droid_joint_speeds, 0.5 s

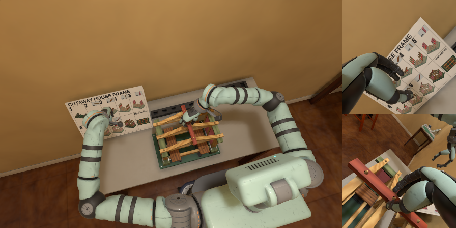R joints 92 29 -54 97 122 -88 20, 398 97 338, -3 -3 -100, -3 100 -3, 20, tips 13 23 106, 18 56 106, 4 56 106. L joints 43 87 -15 97 108 -91 46, 512 440 332, -5 0 -100, -100 4 5, 31, tips 13 -17 104, 18 -62 105, 3 -61 105. Torso joints 251. Base. Camera 88 247 1175, 41 -9 -91, -25 -97 -2

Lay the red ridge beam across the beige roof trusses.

[0.02, 0.44, 0.15, 0.32, 0.36, -0.13, 0.06, 0.23, 0.000, -0.034, -0.002, 0.000, 0.036, -0.002, -0.002, 0.035, -0.001, 0.00, 0.00, 0.00, 0.00, 0.00, 0.00, 0.00, 0.61, 0.000, 0.000, 0.000, 0.000, 0.000, 0.000, 0.000, 0.000, 0.000, 0.000, 0.000, 0.000, 0.000]
